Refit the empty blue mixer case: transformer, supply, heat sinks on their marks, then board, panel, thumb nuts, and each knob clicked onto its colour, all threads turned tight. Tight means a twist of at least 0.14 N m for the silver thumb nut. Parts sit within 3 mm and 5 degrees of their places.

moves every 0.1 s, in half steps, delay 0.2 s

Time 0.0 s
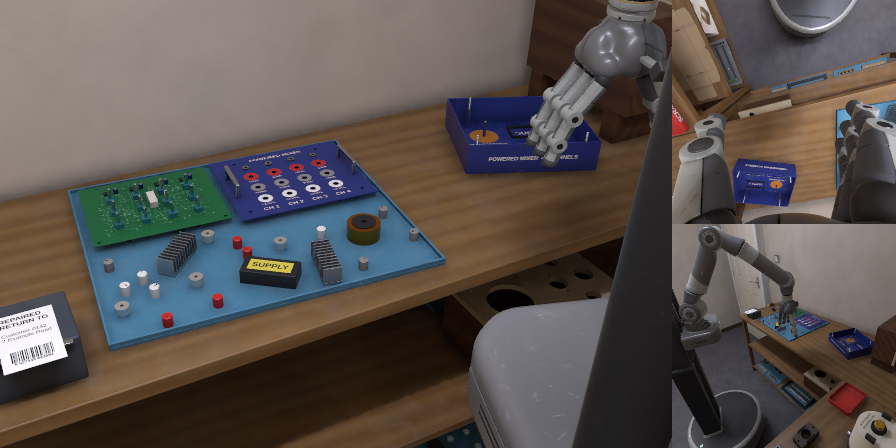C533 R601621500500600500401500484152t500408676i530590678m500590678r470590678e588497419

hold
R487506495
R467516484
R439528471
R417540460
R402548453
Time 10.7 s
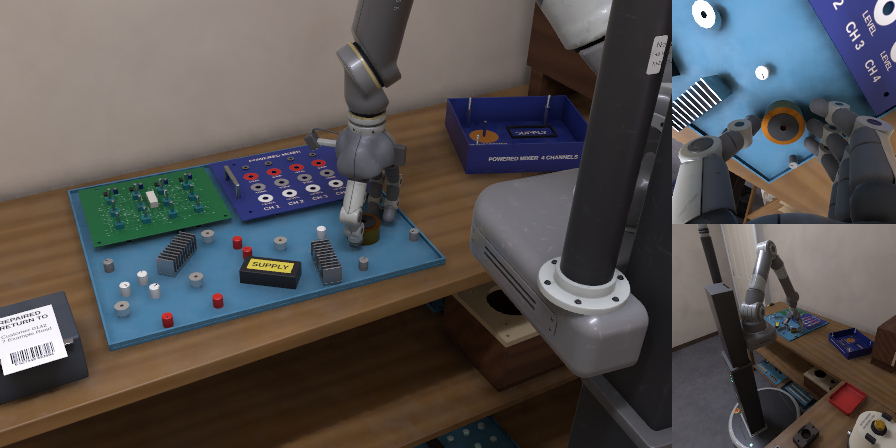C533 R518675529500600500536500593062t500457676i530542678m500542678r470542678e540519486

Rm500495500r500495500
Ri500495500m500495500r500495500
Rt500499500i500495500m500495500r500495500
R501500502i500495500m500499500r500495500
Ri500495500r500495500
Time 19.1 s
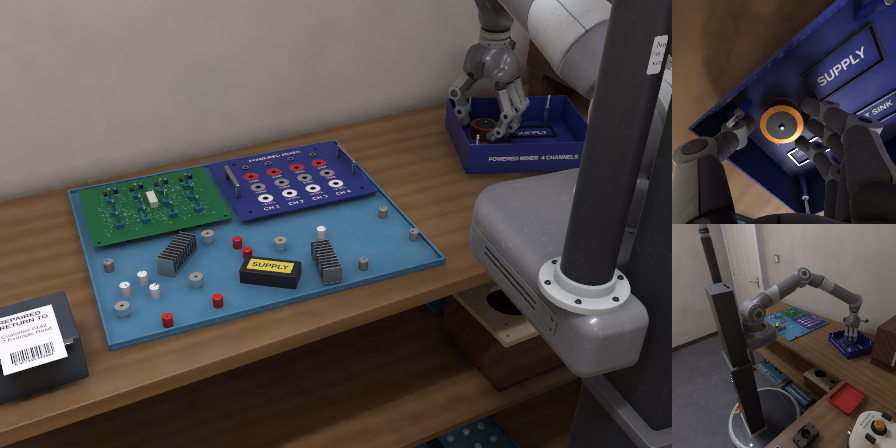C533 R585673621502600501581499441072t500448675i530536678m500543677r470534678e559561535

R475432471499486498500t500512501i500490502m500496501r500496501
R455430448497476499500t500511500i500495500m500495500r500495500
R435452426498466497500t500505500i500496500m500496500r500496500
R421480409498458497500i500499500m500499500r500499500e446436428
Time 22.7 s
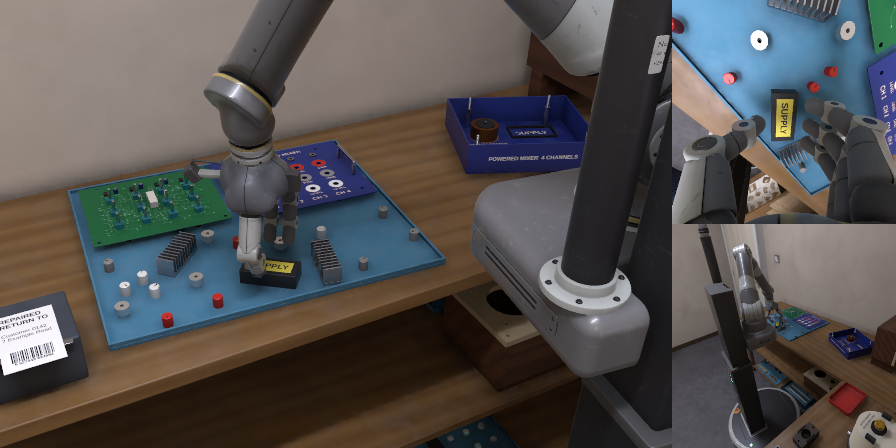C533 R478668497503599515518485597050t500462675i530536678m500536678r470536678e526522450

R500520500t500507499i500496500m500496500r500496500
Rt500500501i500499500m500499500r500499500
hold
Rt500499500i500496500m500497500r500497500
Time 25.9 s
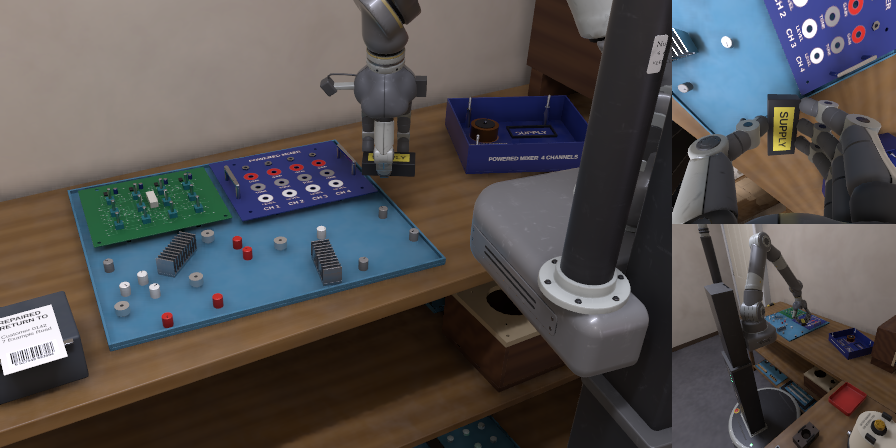C533 R529652548504598517508483598036t500468675i530528677m500527678r470527677e551508477

R591500591502496496500
R591498588502496496500
R590498589502494499500
R591498591502494499500
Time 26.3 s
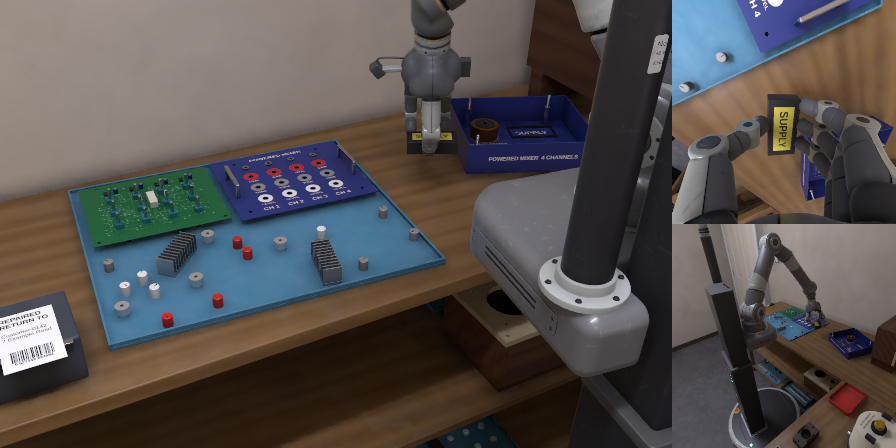C533 R550652568505598518504482598036t500468675i530528677m500527678r470527677e559510490

R591500588503496498500
R591498588503496498500e534526554
R591498588502496499500
R590498589502496499500
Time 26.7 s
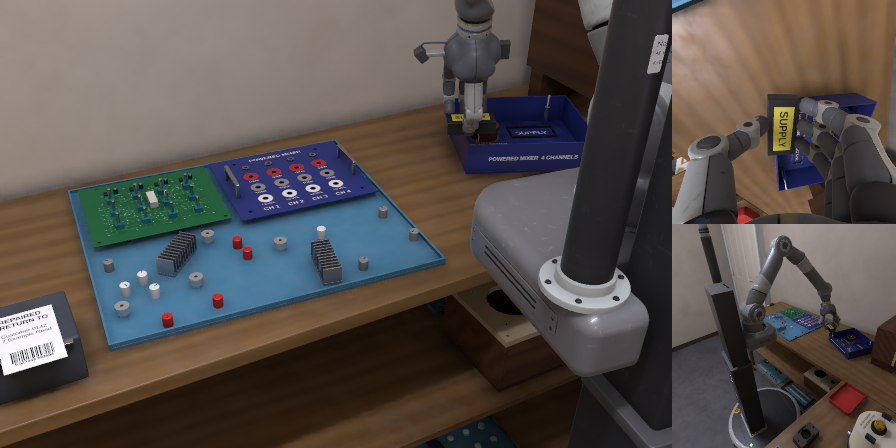C533 R570652588506598519500481598036t500468675i530528677m500527678r470527677e568514503

R591498591503494498500
R591500588503494498500
R590506586503496498500
R586518584503496498500
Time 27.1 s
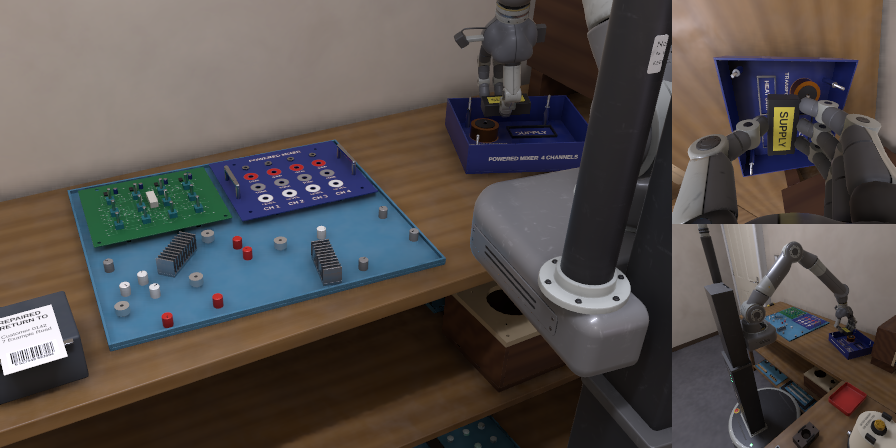C533 R591652608506598520496481598036t500468675i530528677m500527678r470527677e577522516

R567544566
R544564543503498501500
R520558523
R505538507
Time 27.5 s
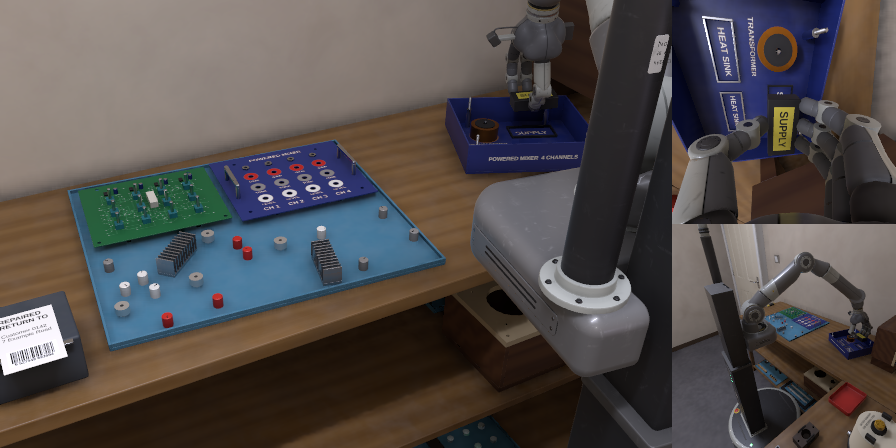C533 R608659624507598520493480598036t500468675i530528677m500527678r470527677e587534529

R497520499
R499510498502500499500
hold
hold
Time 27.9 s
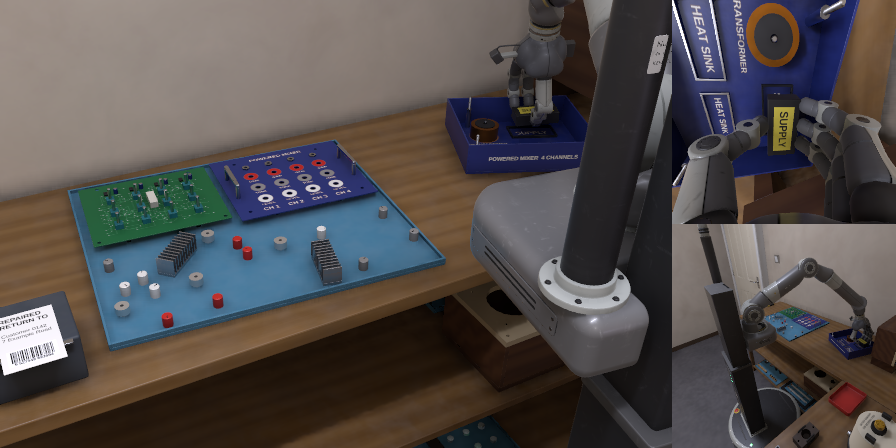C533 R609667626506598521493479598036t500468675i530528677m500527678r470527677e590541533

hold
hold
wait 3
R501512497500498500500
R499524496
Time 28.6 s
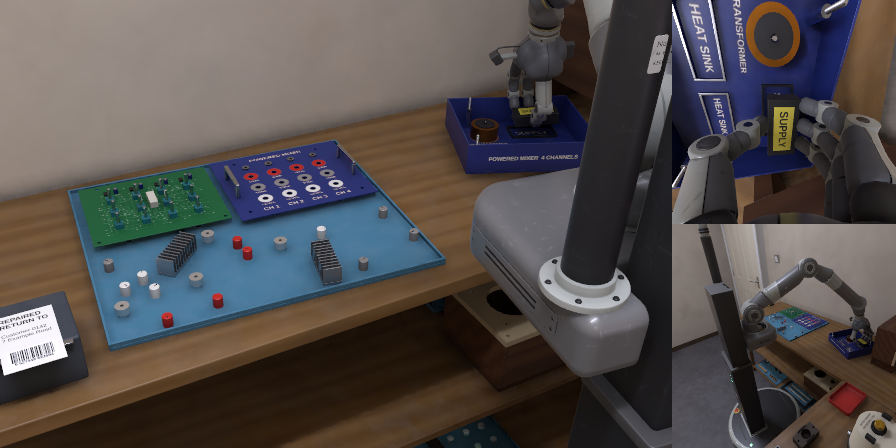C533 R609668626507597521493479598036t500468675i530528677m500527678r470527677e590541533

R499524496
R499514498
R500506500
R500500500
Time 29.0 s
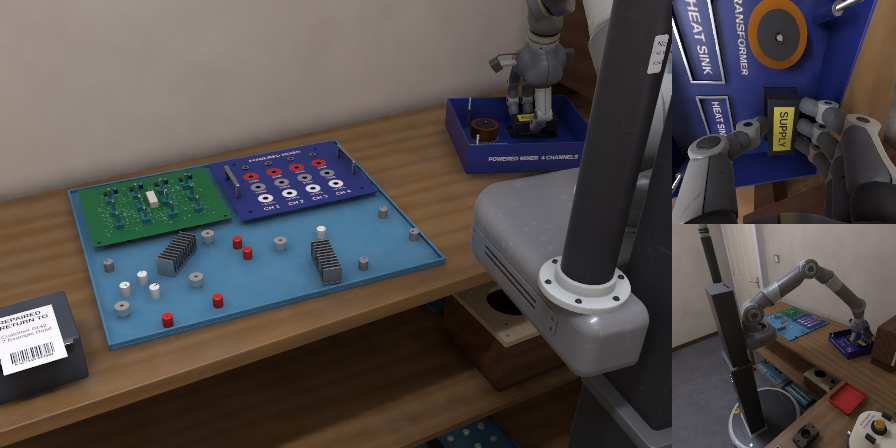C533 R609672626506597521492479597036t500468675i530528677m500527678r470527677e590543534

R498498497
R495498496
R493500497
R494500499
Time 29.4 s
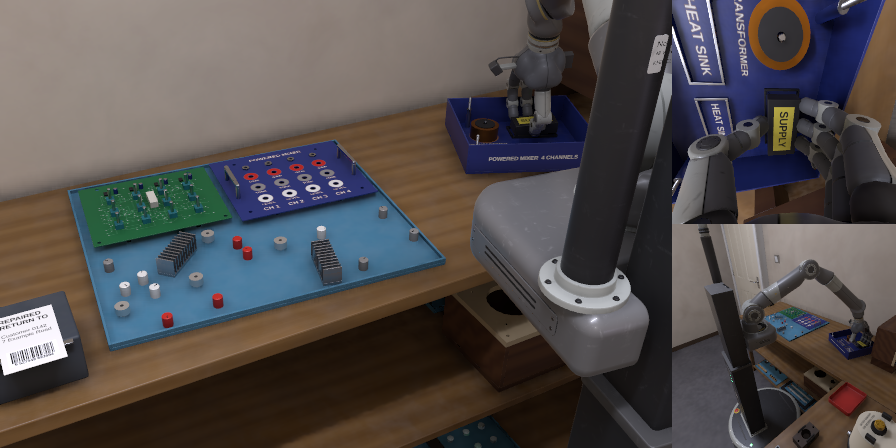C533 R609673625506597521492479597036t500468675i530528677m500527678r470527677e590544535

R499502498499498506500
R502504499500498510500
R503506501499500513500
R503506501500500510500
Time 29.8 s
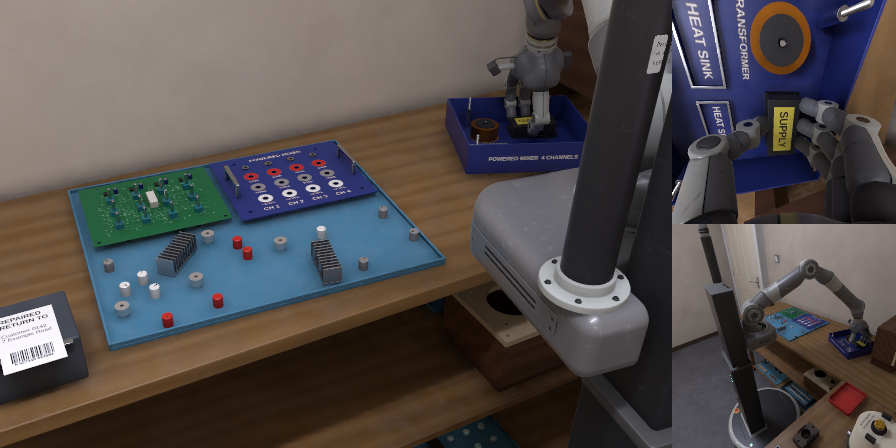C533 R608673625505598521492479597036t500468675i530528677m500527678r470527677e591543535

R503504501500500507500
hold
R500502500500500500500
hold
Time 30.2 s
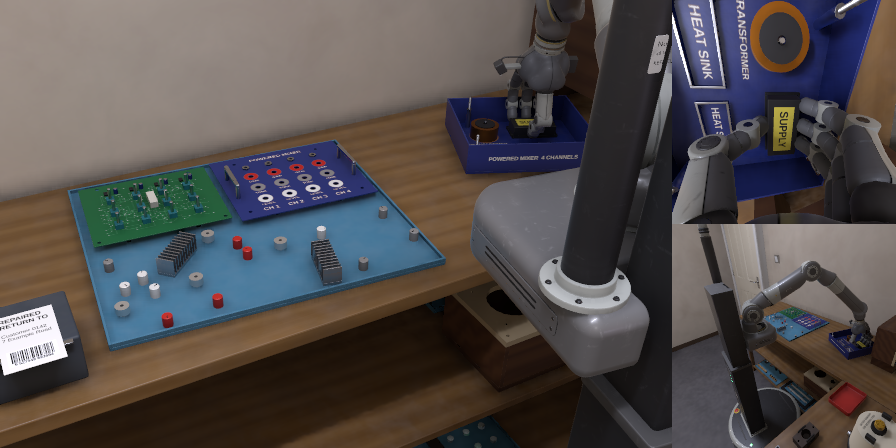C533 R609674626498598521493479597036t500468675i530528677m500527678r470527677e597544535

Rt500524492i500486496m500486496r500486496
R502504499t500508498i500495499m500495499r500495499
R503506498t500499500i500501500m500501500r500501500
Rt500498500i500502500m500502500r500502500
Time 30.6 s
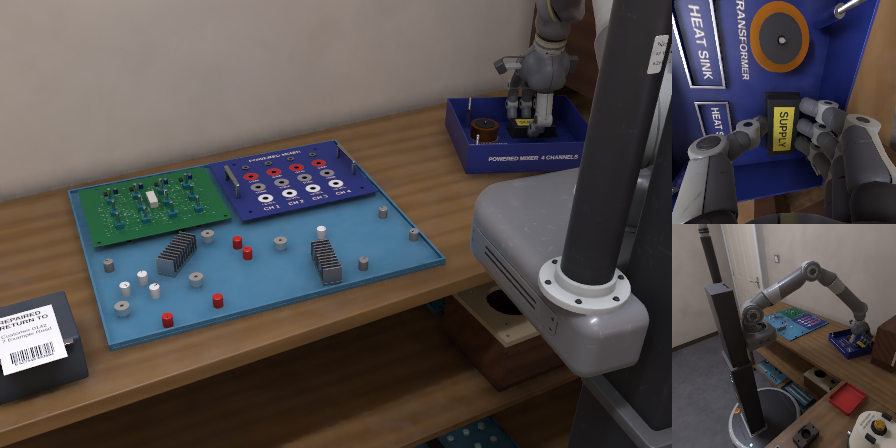C533 R609674626498598521493479598036t500468675i530528677m500527678r470527677e597544535

R502504496t500498500i500502500m500502500r500502500
R502500496
R501496497t500498500
R502490499t500501500i500499499
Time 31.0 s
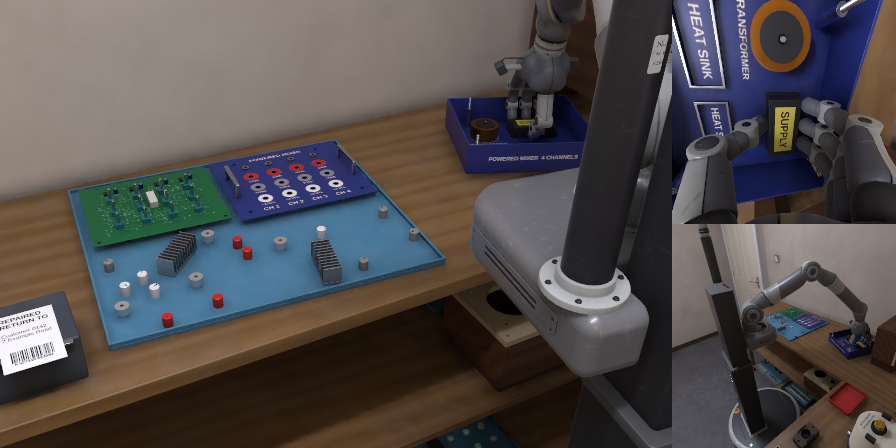C533 R609674625498598521493479597041t500466675i530531678m500531678r470530678e597544535

R502482499t500501500
R499464498
R491448494500498500500t500502501i500499501m500499500r500499500
R474428484500494500500t500503500i500499501m500497500r500498500
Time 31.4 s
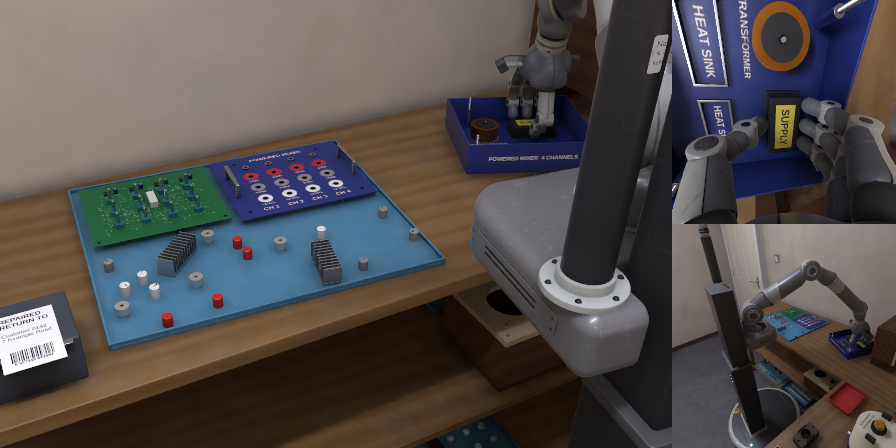C533 R609672625498598521493479597042t500466675i530531677m500531678r470531678e597543534

R453418467497490499500t500501501m500499500r500499500
R426436449497486499500t500506499i500497499m500496499r500496499
R404466434497482499500t500500501i500501500m500501500r500501500
R394488430494480499500i500501500
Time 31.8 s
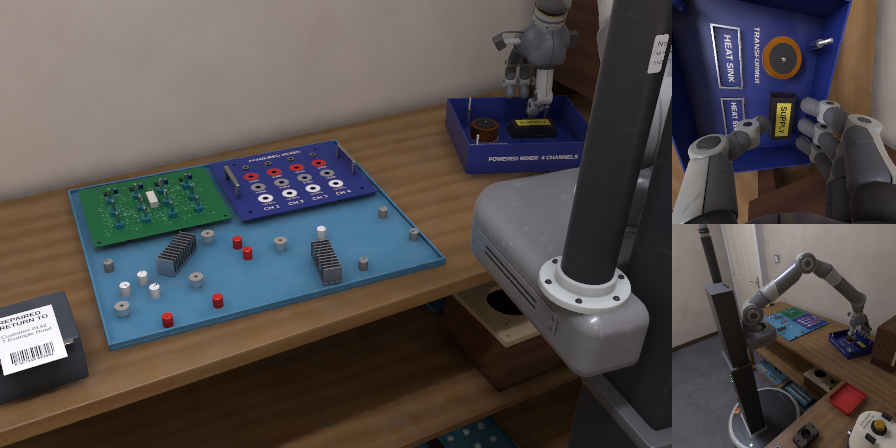C533 R604658621497598521489479597038t500468675i530530678m500529678r470530678e594532527

R393498428494478499500r500502501
R394502427497478499500
R394500427497478499500t500499500
R394498427494478499500
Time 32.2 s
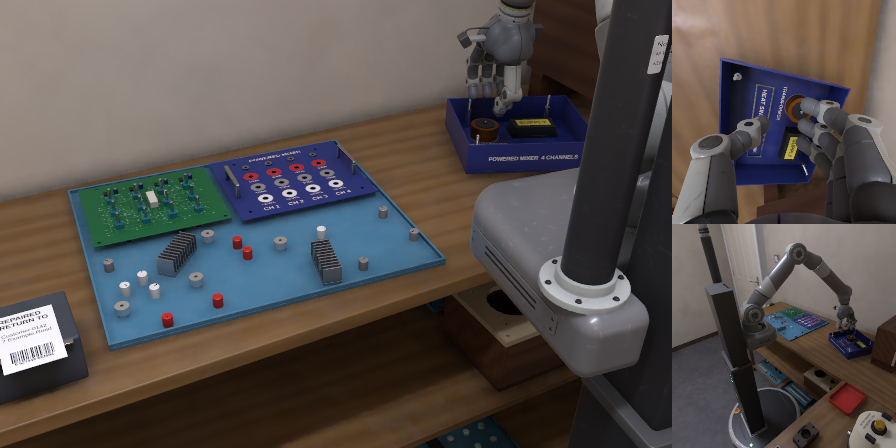C533 R581653606495598518474481595038t500469676i530530678m500530678r470530678e586522518

R394500427494478499500
R394500427496480498500
R395500428496480498500
R395500428497478499500
